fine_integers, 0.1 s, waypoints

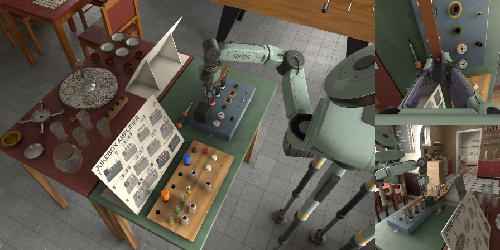R 685 -131 162, 0 0 -100, -98 21 0, 16. Base. Camera 303 780 1189, 29 -53 -79, -89 -46 -2
68473,-13097,16178,19706,-24450,16,1602,0,0,0

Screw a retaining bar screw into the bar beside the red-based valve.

67992,-13122,16165,27279,-15584,9,1606,-1,-2,2
